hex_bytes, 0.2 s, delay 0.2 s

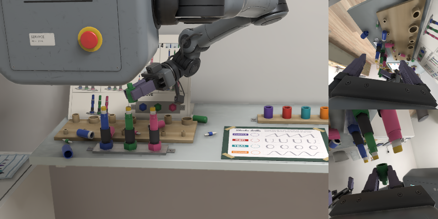R -108 446 1423, -77 26 -58, 57 -14 -81, 27. L -321 421 1551, 50 79 -36, 58 0 82, 94. Base. Camera 621, -1 33 94, 100 4 0

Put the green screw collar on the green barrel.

8027F680F8137FD7E1CDA800800800800800800000800800800
